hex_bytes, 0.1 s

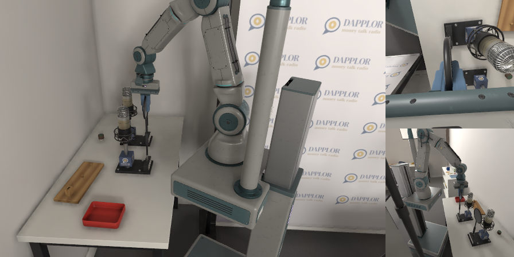R -177 480 1075, -1 100 -1, -100 -1 3, 7. Base. Camera 786, 2 47 88, 100 -4 0

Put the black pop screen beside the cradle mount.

800803810800800800FEF800800800
